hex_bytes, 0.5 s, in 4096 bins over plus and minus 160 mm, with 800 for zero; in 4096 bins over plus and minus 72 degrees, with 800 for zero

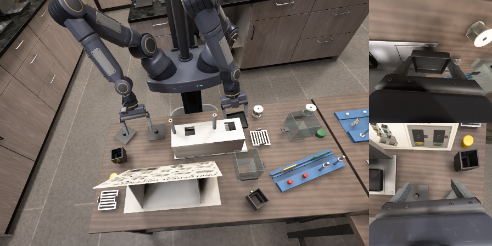R -312 713 455, 5 88 -47, -98 -3 -17, 104. L 159 752 523, 16 92 -36, 99 -13 9, 89. Base. Camera 832, -11 83 55, 99 13 0

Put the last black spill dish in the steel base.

A22DED94E82689F83C0E67C15C18C98AC78B7E2483800800800
